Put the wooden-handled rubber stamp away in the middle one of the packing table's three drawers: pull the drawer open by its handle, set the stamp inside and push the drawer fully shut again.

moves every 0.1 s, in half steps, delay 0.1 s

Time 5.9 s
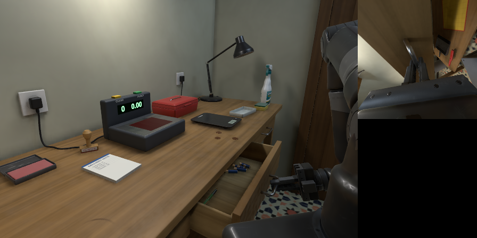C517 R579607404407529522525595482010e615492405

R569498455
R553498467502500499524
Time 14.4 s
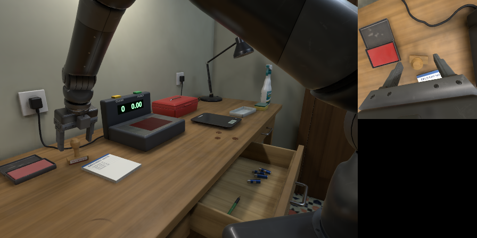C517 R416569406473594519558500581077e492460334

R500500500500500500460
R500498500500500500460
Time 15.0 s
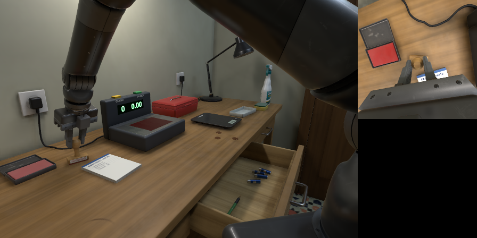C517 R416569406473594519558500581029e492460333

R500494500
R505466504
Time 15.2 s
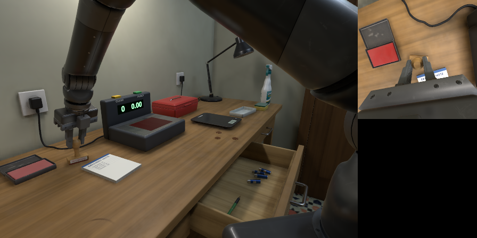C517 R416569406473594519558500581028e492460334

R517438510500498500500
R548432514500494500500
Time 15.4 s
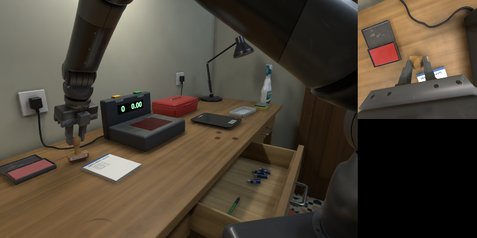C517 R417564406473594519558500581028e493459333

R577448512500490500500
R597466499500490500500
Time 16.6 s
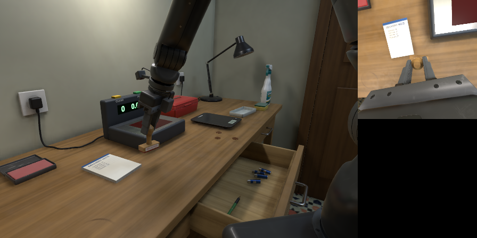C517 R479555399470594515544500590028e535427334

R608500521500494500500
R608504524500494500500
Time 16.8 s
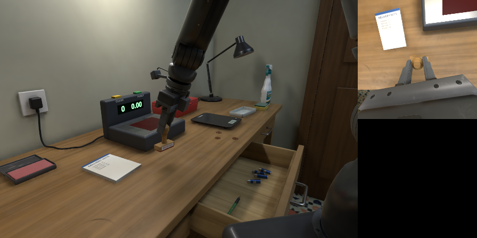C517 R490555401470594514542500591028e542425335

R606510525500492497500
R607518522500492497500
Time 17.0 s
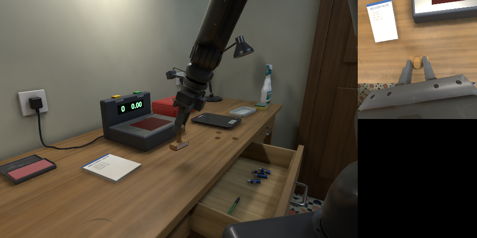C517 R502555403469594513539500592028e548423337

R605524513500494500500
R606526500500496500500
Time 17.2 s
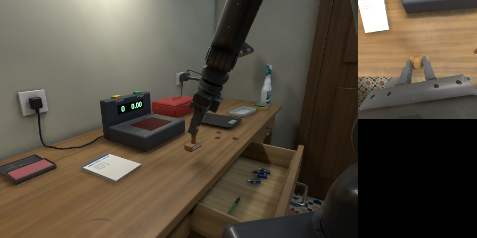C517 R513558405469594512537500593028e552423339

R604526489500496500500
R592522476
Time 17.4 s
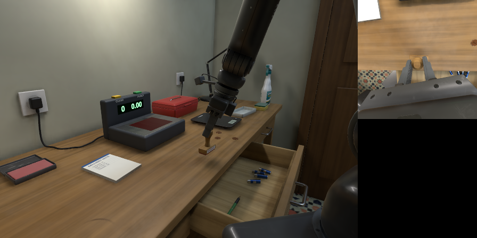C517 R524560404469594512535500593028e556423341

R576518471499498498500
R544510479
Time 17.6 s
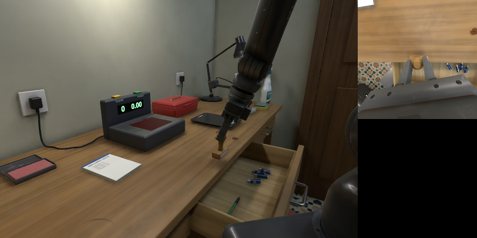C517 R533563401468594512535500594028e559422341

R517504492
hold
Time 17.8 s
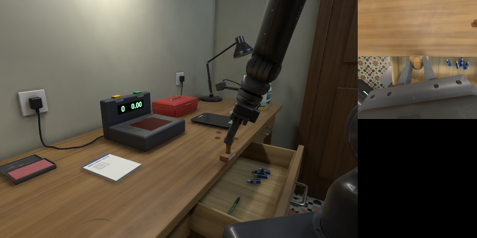C517 R537563400469594511534500594028e561422341

hold
R529506506502502499500
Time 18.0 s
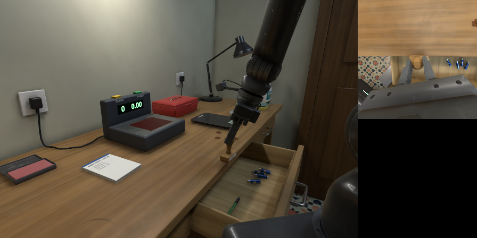C517 R537564399469594511534500594028e561422341

R561518511
R577536522500504500500
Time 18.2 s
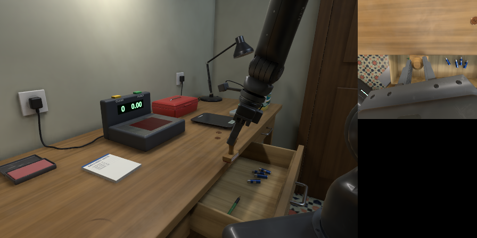C517 R541565400469594512535500594028e562422342

R579550531500506500500
R581556537
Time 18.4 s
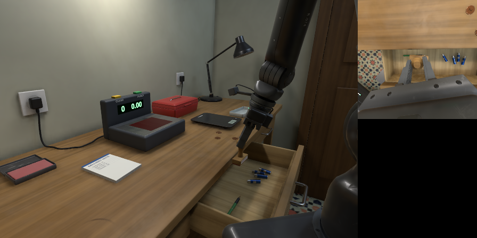C517 R549569403469594512536500593028e563423347

R581556537500504500500
R575560536e516544588
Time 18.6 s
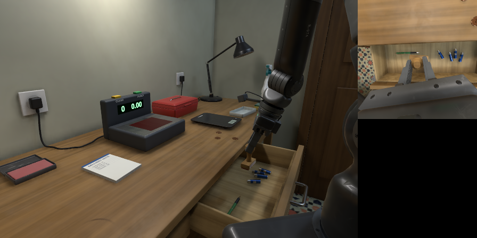C517 R557575406469594512538500593028e564427356

R567568532502504499500e517552590
R544582525502504499500
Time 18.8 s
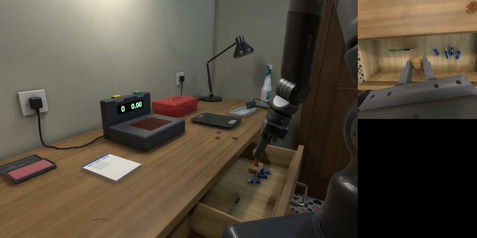C517 R565581410469594513538500592028e566432365

R519592516
R499588506500502500500
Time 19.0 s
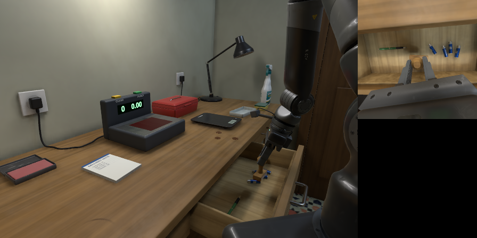C517 R569591412469594513540500592028e568438375

R493576500
R492552499
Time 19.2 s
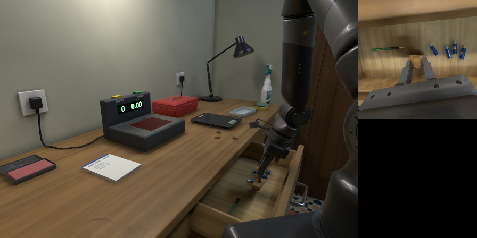C517 R568600413470594513540500591028e570445384

R494532499500500500522
R497512500
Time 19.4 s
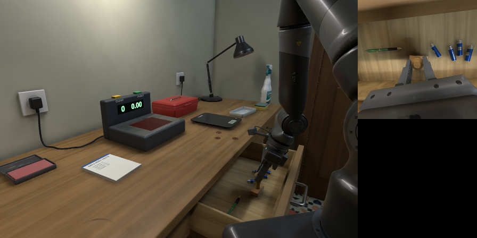C517 R568605413470594513540500591028e570450389

hold
hold
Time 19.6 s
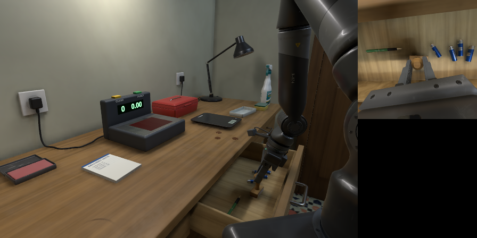C517 R568605413469594514540500591028e570451390

hold
hold
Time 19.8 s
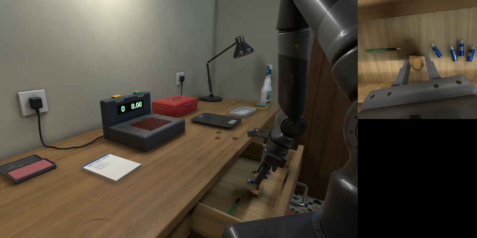C517 R567606413469594513540500591045e570452391

hold
hold
hold
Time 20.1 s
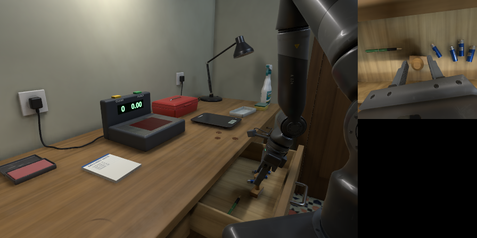C517 R567606413470594513540500591050e570452391

R509466498
R519432496503502500500
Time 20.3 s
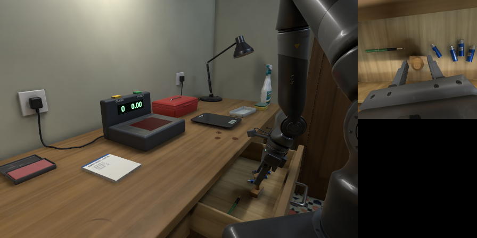C517 R568605412470594513540500591050e570452391

R540414490505502504500
R561418481506500505500
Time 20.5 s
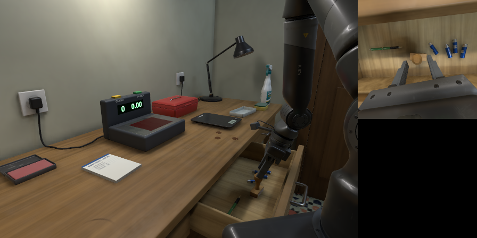C517 R570597412469594515541499591050e571446385

R577432462506500508500
R579450445506500511500
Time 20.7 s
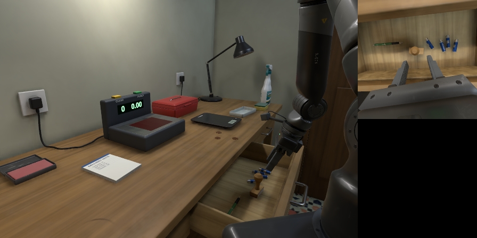C517 R577588410467593517541497591050e575439377

R579480433504500509500
R581508429502500509500
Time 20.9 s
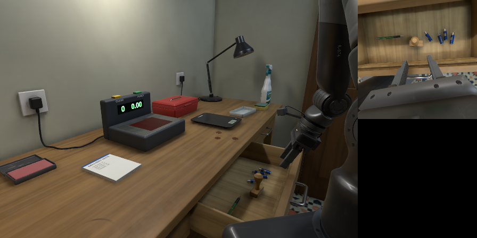C517 R586584403464591520541497591050e580435372

R579536435500500507500
R573558445500500507500
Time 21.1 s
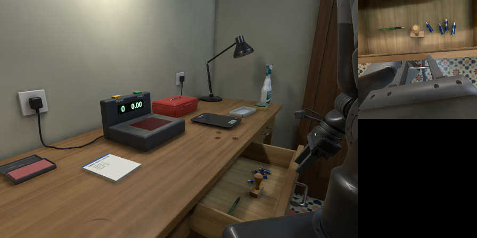C517 R594586396461590520542498591050e587436371

R557582459500498507500
R537596472500498507500
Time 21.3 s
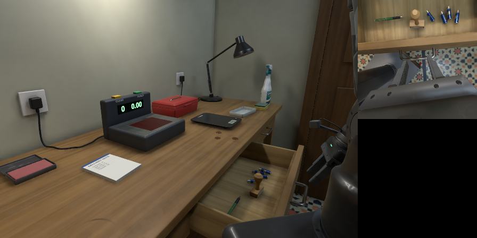C517 R601593390459589521542498591050e596441377

R510588490500500507500
R488568504501500504500
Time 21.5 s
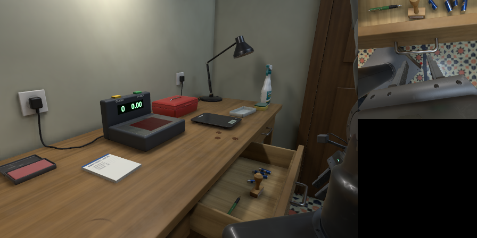C517 R604603388456587520541499591050e605452384

R470536520e493536533
R456512528
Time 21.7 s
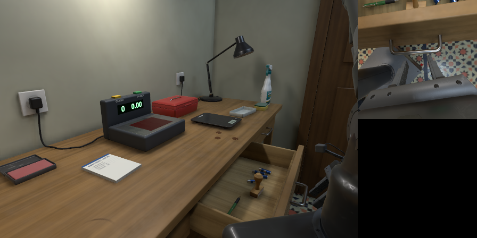C517 R602609389454586521541500591050e609460390

R440500540
R421498552
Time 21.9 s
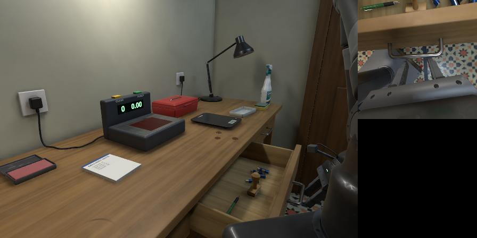C517 R598610392455587521541500591050e606461392

R412498559
R410496560
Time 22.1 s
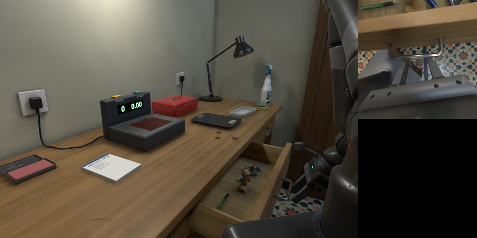C517 R589610398455587520541500591050e601460393

R411496557
R411496557
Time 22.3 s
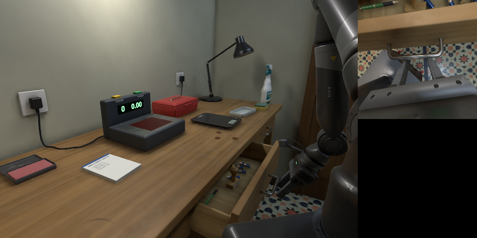C517 R580610404455587520541500591050e594459395

R411494557
R412494556
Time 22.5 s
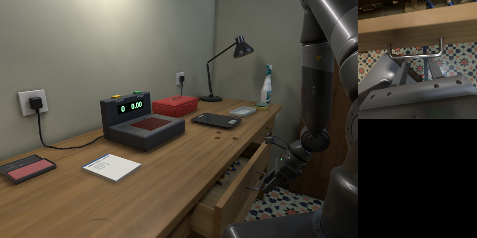C517 R571610410455587520541500591050e588459396

R423494551
R437494540
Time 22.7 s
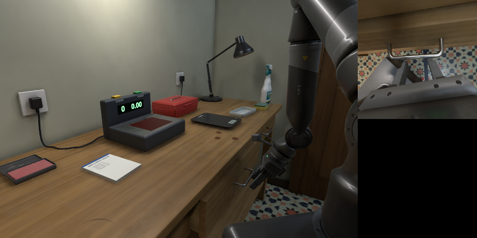C517 R563610416455587520541500591051e582459396

R456494528
R470494520
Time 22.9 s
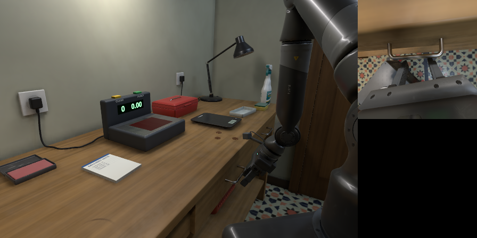C517 R557610419455587520541500591051e579459397

R483494510
R491494504502498503500
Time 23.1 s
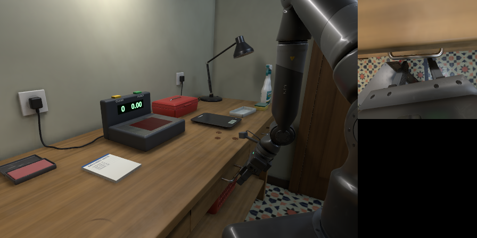C517 R555610421456587520542500591050e577459397

hold
hold
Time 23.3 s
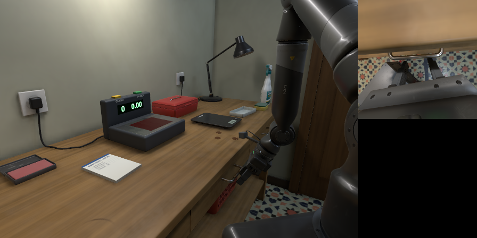C517 R555610421455587520542501591050e577459397

hold
hold
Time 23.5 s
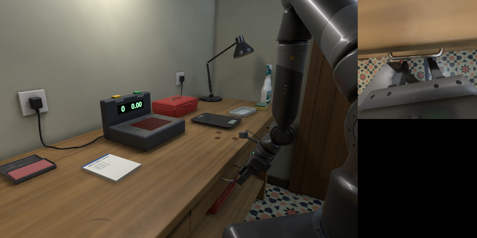C517 R555610421455587520542501591050e577459397

hold
hold
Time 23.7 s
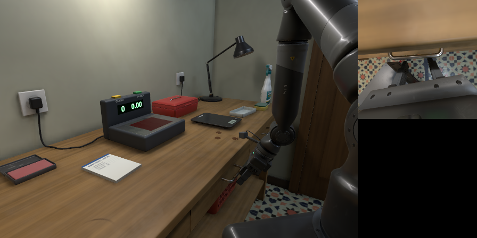C517 R555610421455587520542501591050e577459397

hold
R516490488
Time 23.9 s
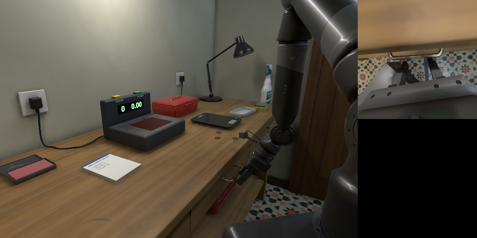C517 R555610421455587520542501591050e577459397

R541482471504496502540
R566470458503498500540
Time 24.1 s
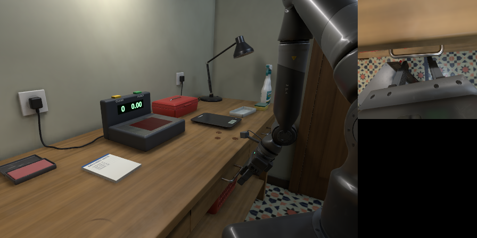C517 R557609419455587520541500591050e578459396

R569462455500500500540
R558458461500500500540
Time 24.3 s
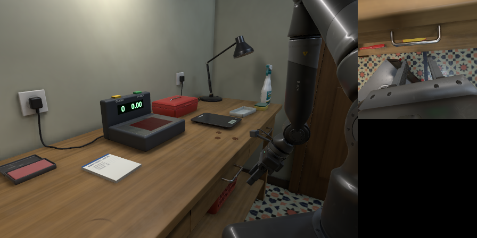C517 R564606414454586521541500591050e582456394

R544462472500500500540
R524478485500500500540
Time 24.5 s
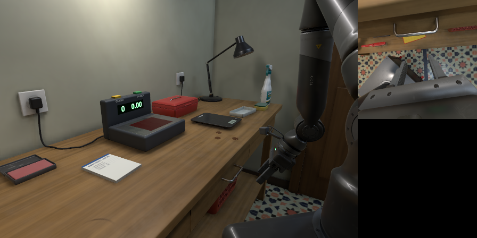C517 R570601411454586521541499591061e585452390

R508494494500500500540
R500500500500500500536
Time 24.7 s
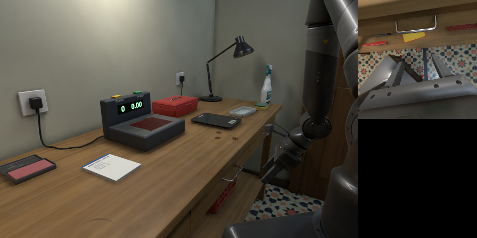C517 R572600409454586521541499591079e587449387

hold
hold
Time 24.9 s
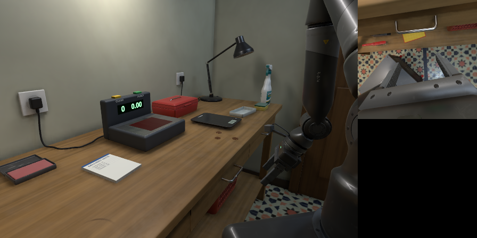C517 R572600409454586521541499591097e587449387

hold
hold
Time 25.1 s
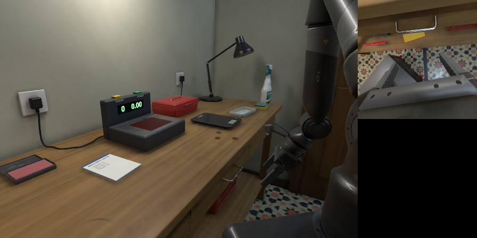C517 R572600409454586521541499591110e587449387

hold
hold
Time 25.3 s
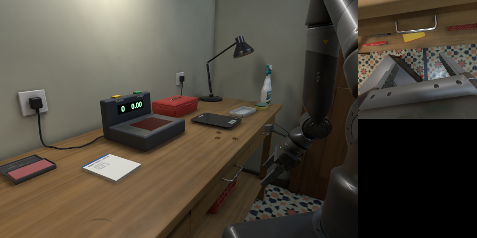C517 R572600409454586521541499591110e587449387

hold
hold
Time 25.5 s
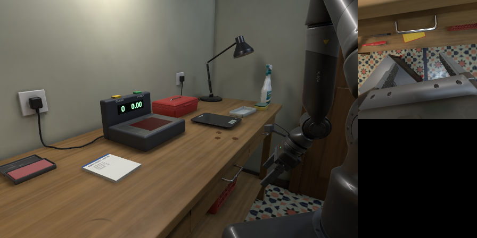C517 R572600409454586521541499591110e587449387

hold
hold
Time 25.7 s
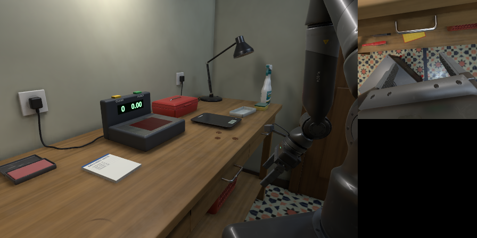C517 R572600409454586521541499591110e587449387

hold
hold
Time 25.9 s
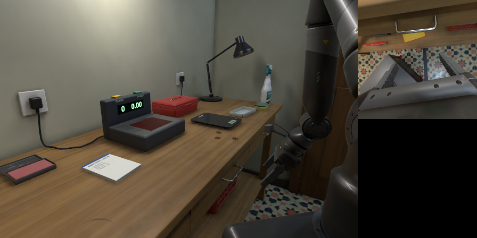C517 R572600409454586521541499591110e587449387

done
